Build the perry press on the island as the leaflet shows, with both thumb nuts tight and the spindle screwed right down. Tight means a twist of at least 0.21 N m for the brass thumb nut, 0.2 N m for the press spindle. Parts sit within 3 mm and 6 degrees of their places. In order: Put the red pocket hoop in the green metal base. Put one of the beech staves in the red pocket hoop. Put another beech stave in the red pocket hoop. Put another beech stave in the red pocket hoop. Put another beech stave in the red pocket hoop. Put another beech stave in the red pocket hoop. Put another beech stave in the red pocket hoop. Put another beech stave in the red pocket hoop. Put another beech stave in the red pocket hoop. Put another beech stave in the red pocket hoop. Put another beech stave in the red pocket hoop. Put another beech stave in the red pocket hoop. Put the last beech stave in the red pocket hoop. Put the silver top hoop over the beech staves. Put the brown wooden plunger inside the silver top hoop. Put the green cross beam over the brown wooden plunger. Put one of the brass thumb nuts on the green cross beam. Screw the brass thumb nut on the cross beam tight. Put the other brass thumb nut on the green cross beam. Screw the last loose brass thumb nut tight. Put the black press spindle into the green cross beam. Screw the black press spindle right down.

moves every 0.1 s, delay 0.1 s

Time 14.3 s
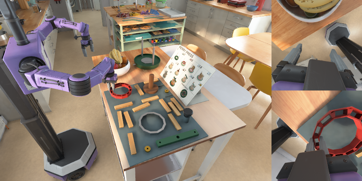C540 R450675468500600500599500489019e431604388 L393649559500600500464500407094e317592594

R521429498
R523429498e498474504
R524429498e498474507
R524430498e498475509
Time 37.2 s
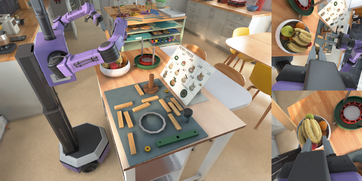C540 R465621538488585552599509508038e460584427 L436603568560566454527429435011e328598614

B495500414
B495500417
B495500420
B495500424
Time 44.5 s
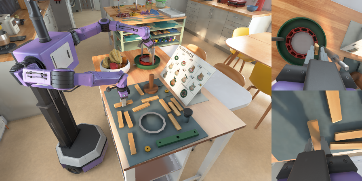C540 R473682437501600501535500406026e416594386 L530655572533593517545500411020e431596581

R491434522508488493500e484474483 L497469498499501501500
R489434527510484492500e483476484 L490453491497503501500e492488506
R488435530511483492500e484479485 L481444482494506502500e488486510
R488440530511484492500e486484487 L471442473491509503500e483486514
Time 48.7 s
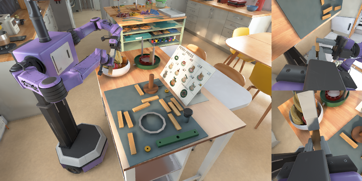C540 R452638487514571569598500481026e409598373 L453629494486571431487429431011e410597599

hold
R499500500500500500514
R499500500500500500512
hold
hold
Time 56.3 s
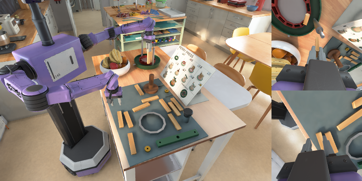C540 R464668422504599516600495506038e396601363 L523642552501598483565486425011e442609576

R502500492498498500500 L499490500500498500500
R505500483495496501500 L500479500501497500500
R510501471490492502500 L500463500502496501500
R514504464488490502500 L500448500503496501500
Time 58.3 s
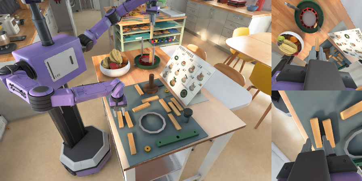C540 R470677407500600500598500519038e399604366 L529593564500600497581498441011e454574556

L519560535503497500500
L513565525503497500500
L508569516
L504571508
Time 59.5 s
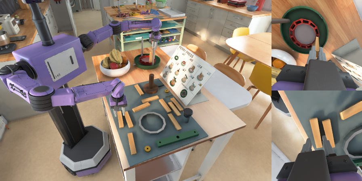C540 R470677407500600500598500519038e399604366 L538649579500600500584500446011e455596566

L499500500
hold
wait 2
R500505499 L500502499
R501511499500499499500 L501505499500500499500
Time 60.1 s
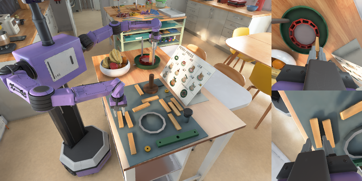C540 R470677407500600500598500519038e399604366 L537649579500600500584500445011e455596566

R500521499 L501510499
R500528499 L501515499
R500528499 L500517500
R500522500 L500516500
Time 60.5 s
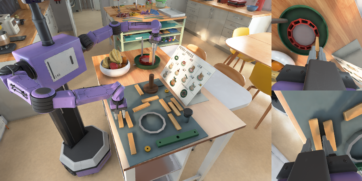C540 R470684407500600500598500520038e399607366 L538653578500600500584500445011e454597566

R500512500 L500512500
L500507500e500505501
hold
L500501500
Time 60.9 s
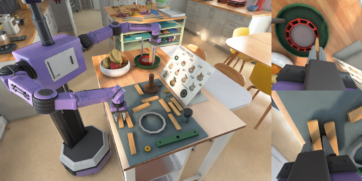C540 R470689407501600500598500520038e400610367 L538657578500600500584500445011e454598566

hold
R500500500501500500462
hold
hold
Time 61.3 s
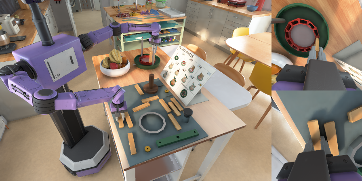C540 R470689407501600500598499520026e400610367 L538657579500600500584500446011e454599567

R500500500500500500500
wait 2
R500493500 L500500500501500500515
R500483500e498493497 L500499500501500500509
R499465502502502500500e496484493 L500498500
R497450506504504500500e494478492 L499493500
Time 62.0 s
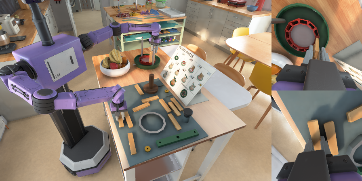C540 R470687407501600500598499520026e399609366 L538657579500600501584500445021e454599566

R495438513508508499500e491472489 L499481500
R493433519512511498500e488472487 L499466499499501499500
R492430524516514498500e485471486 L500450498498504498500
R491430526518515497500e485473487 L499440495496507497500
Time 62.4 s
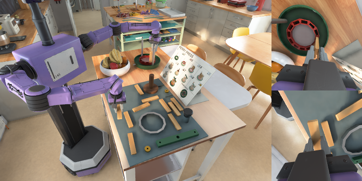C540 R469666411503599510599496511026e395598362 L538650579501600500583499445020e454597567

R491434527518515497500e483476487 L496435485494511495500
R491442527518515497500e484482488 L491437473492514495514
R491458527518516498500e485490488 L487446457491516494500
R492472527519516498500e486499487 L483458445491517494500
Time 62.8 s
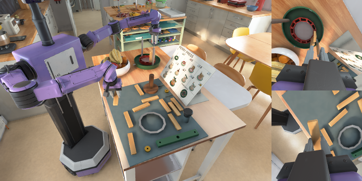C540 R466646419509596526600492494026e391592358 L537631574506600494577492437034e453595567

R492486527519516497500e486506486 L483475435491517493500
R493493527519516497500e486512485 L484487430490517493500
R492496526519516497500 L486496427490517493500
R492497526519516497500 L487498426489518493500
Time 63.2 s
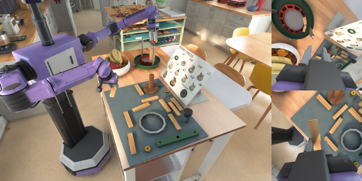C540 R463639428519588543596492474026e386593354 L532620555512598483562479425034e449600571

R492498526518516497500 L486500425489518493500
R493498524517515497500 L484499426489518493500
R494497520514512497500 L481500428489517493500
R496498514510509498500 L478500430489517493500
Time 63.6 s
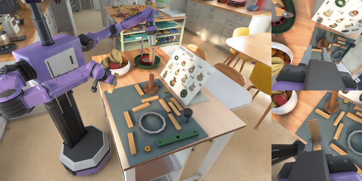C540 R461638437531577556589497455026e382596350 L527619531515594469544466417034e447604573

R497498508506505499500 L473500433489518494500
L467500436490518493500
L461500440490518493500e494511505
L456499442489517493500e493511505
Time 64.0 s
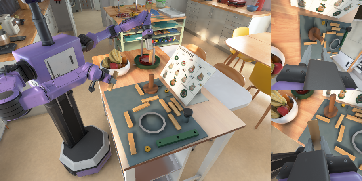C540 R460638441537571560585500448026e380597348 L519619508515589456524454415034e447606573

L452499445489518493500e492511505
L448499447489518493500e492515504
L445499449489518493500
L443498450489518493500
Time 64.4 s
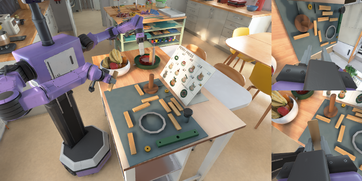C540 R460638441537571560585500448026e380597348 L504619490512582444502443418034e444610575

L443499451489518494500
L444499450490518494500
R500500500 L447499449490517494500
L451499449490517494500
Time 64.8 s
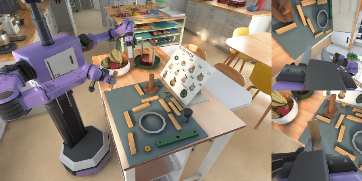C540 R460638441537571560585500448026e380597348 L486618473506574433481435427034e443613575

L459503454491514495500
L468506462493511496500
L479507475
L488506486
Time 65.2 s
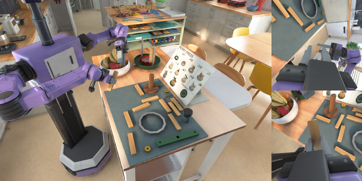C540 R460638441537571560585500448026e380597349 L471618458499567426465430437034e446608574

hold
hold
hold
hold
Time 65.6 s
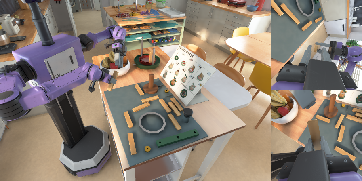C540 R460638441537571560585500448026e380597349 L469620454498566425463429440034e447606573

L498504496
L495508492
L491516486
L489521482
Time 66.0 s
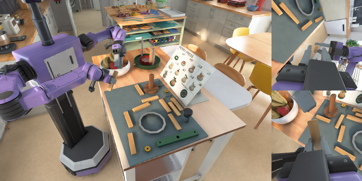C540 R460638441537571560585500448026e380597349 L467622452498566425463429440034e447605573

L489520484
L492515488
L495508494
L498503497
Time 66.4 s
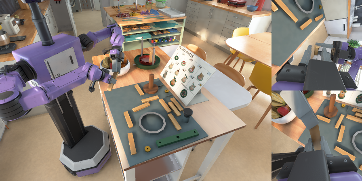C540 R460638441537571560585500448026e380597349 L465628448498566425463429440034e449602571

hold
hold
hold
L500500500500500500466
hold
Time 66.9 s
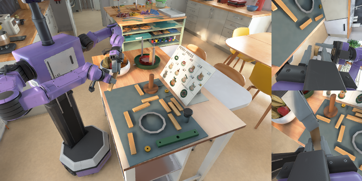C540 R460638441537571560585500448026e380597349 L464628447498566425463429440034e450601571

hold
hold
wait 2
R500500500500500500515
R500500500500500500512
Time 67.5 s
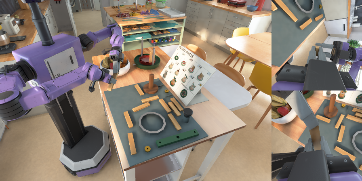C540 R460638441537571560585500448026e380597349 L464628447498566425463429440011e450601571

hold
hold
R499499499
R498498498
R495493492 L501498502
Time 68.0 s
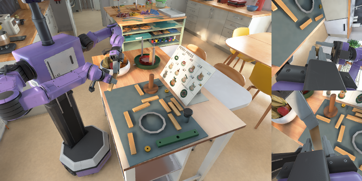C540 R460638441537571560585500448038e380597349 L464628447498566425463429440011e450601571

R489486483499501501500 L502495504500499500500
R482483472497503503500e476491488 L508484513501497500500
R474487464494506506500e469488486 L515470526503493501500
R470494459491508509500 L522458537505489502500
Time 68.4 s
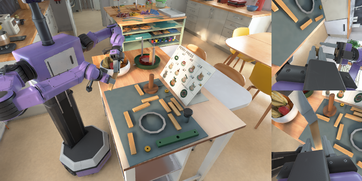C540 R457634436537572559585500447038e376595346 L465627449498566425464429439011e449603572

R469499458489509511500 L526451544506486504500
R470501458489509512500 L528449547507484504500
R470502458489510512500 L529449547508483504500
R469503456489510513500e470488494 L529451548508483504500
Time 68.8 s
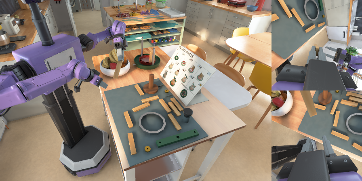C540 R447633422534581547579502439038e364590342 L473612462507570429476432431011e446608574

R467503454488510513500e471491495 L529453550508482504500
R464506451487511514500e471493496 L531460554508481504500
R462510447486512515500e469494496 L534472559509479504500
R461520447485512515500e469498496 L535484560510479505500
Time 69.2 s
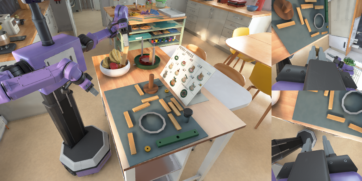C540 R436634407527591533571505429038e354586340 L483596479517576438494438422011e446605574

R462532448486512515500e472504496 L534494559510479505500
R463544451487511514500e476510496 L532499555509480505500e497499502
R465551453487511514500e480514495 L530501553509481504500
R467552456488510513500 L530501554509481504500
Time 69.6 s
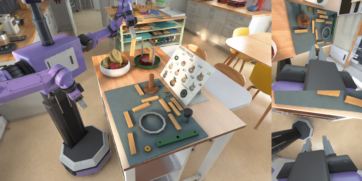C540 R424643390515598515559503420038e344587339 L494592499526583451516446417011e445605574

R470548461489509512500 L532501558510480504500
R476538470491506509500 L535501562510478504500
R485523481494504505500 L536502565510478505500
R493511491 L536502566510477505500
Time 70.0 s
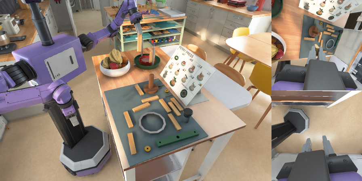C540 R414659377503600502550501414038e339592337 L505593517531589466537456418011e445604575

R498504497499501501500 L535501566510477505500
L535501566511477505500
L534500565511477504500
L534501565511477504500
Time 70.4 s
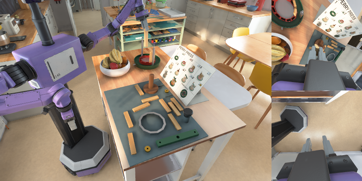C540 R412661375501600500549500413038e338593337 L517593539531594484560467427011e446601573

L533500565511477504500
L533500566511477505500
L533500566511477505500
L532501564511477504500
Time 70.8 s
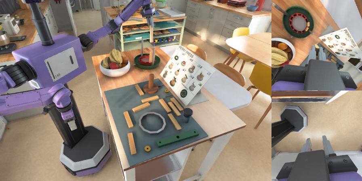C540 R412662375500600500549500413038e338593337 L528593561527596502579479442011e450594570

L531504561511478504500
L525513552511478504500
L517528539512478504500
L509544525512478504500
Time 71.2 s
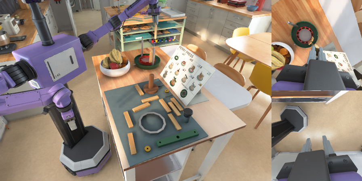C540 R412662375500600500549500413038e338593337 L538595581518597518592490462011e457584559

L503557515511478504500e503525507
L500565508509481503500
L499568504506485503500
L499569501504491502500
